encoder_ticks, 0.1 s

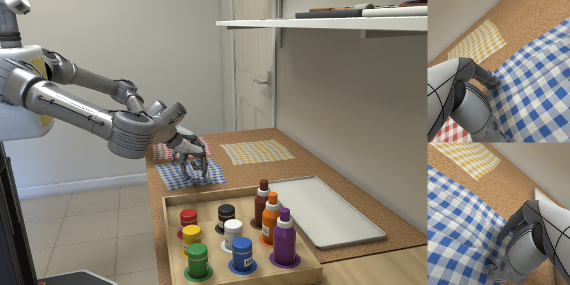R joints 57 47 -67 106 -148 75 -102, 607 -125 30, 3 0 -100, 100 -6 3, 27, tips 14 21 134, 16 81 136, 6 47 80, -11 43 71. L joints 55 40 -80 111 23 -76 88, 616 68 27, -1 0 -100, -100 6 1, 104, tips 9 10 133, 26 -110 136, 6 -113 135, -11 -44 71. Torso joints 732. Base. Camera 375 -1354 568, 23 92 -32, 97 -26 -4
2693,2577,1290,3250,365,2906,885,27,14,21,134,16,81,136,6,47,80,-11,43,71,2674,2498,1140,3310,2311,1182,3049,104,9,10,133,26,-110,136,6,-113,135,-11,-44,71,732,0,0,2048

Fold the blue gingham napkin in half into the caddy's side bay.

2692,2575,1289,3248,363,2905,885,24,14,23,134,16,76,136,6,47,80,-11,43,71,2674,2498,1140,3310,2311,1182,3049,104,9,10,134,26,-112,135,6,-113,135,-11,-44,71,732,0,0,2048
